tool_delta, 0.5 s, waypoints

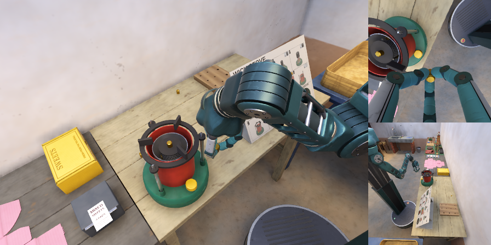R 41 418 317, -6 99 8, 52 10 -85, 7, tips 0 -10 151, 10 6 152, -12 7 152. Base. Camera 707, -6 72 69, 100 9 0

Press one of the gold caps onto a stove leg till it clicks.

R501498501500500500544t498531479i453480448m548474438 B480501459
